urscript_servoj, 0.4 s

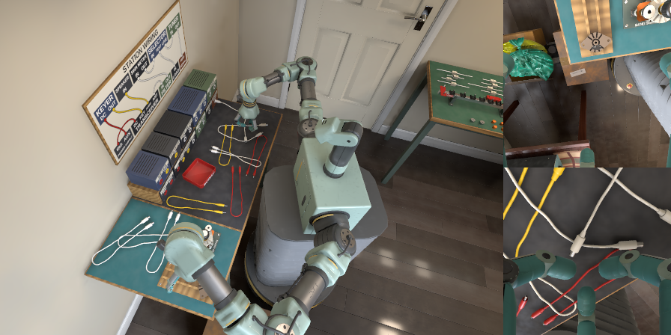R joints 76 100 -76 131 126 -108 -113, 263 -463 97, 0 0 -100, -100 1 0, 25, tips 0 -20 133, 18 10 133, -18 10 133. L joints 120 48 -93 97 -118 136 -90, 458 281 310, 0 0 -100, 0 -100 0, 142, tips 0 82 147, 71 -41 147, -71 -41 147. Torso joints 260. Base. Camera 359 513 1190, -8 -56 -83, -100 6 5
servoj([1.3266, 1.7475, -1.3217, 2.2941, 2.2052, -1.8798, -1.9795]) # right
rq_move(210) # right
set_thumb([0.000, -0.020, 0.133]) # right
set_index([0.018, 0.010, 0.133]) # right
set_middle([-0.018, 0.010, 0.133]) # right
servoj([2.1026, 0.8447, -1.6243, 1.6915, -2.0589, 2.3721, -1.5624]) # left
rq_move(0) # left
set_thumb([0.000, 0.082, 0.147]) # left
set_index([0.071, -0.041, 0.147]) # left
set_middle([-0.071, -0.041, 0.147]) # left
set_torso([0.260])
set_base([0.000, 0.000, 0.0000])

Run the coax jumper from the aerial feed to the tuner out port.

servoj([1.2984, 1.7415, -1.2948, 2.2799, 2.2086, -1.8781, -1.7757]) # right
rq_move(211) # right
set_base([0.000, 0.000, 0.0004])
